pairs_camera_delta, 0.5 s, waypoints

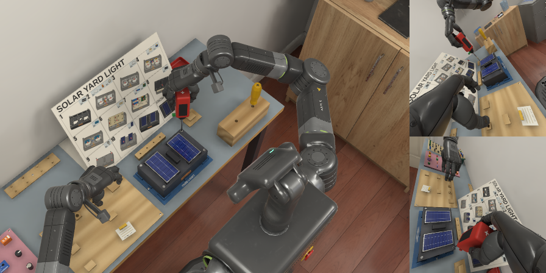R -70 -109 1550, -5 52 85, -99 7 -11, 35, tips 14 20 124, 23 70 125, 6 70 125, -10 43 56, -22 41 51. L -276 156 1466, 0 40 92, -52 78 -34, 64, tips 15 -7 125, 24 -86 126, 7 -87 125, -10 -40 66, -22 -39 60. Base. Camera 2347, 6 -50 -86

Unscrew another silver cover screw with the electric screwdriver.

R: position x=+0 y=+4 z=+5 rotation rx=-0.2 ry=+0.2 rz=-0.3 grip=-15 thumb thumb_x=+5 thumb_y=+47 thumb_z=-21 index index_x=-2 index_y=-24 index_z=-8 middle middle_x=+0 middle_y=-23 middle_z=-10 ring ring_x=+0 ring_y=+0 ring_z=+0 little little_x=+0 little_y=+0 little_z=+0 | L: position x=+0 y=+0 z=+0 rotation rx=+0.0 ry=+0.0 rz=+0.0 grip=+1 thumb thumb_x=+0 thumb_y=-1 thumb_z=+0 index index_x=+0 index_y=+1 index_z=+0 ring ring_x=+0 ring_y=+0 ring_z=+0 little little_x=+1 little_y=+0 little_z=-1 | base forward=+0 left=+0 turn_left=+0.0
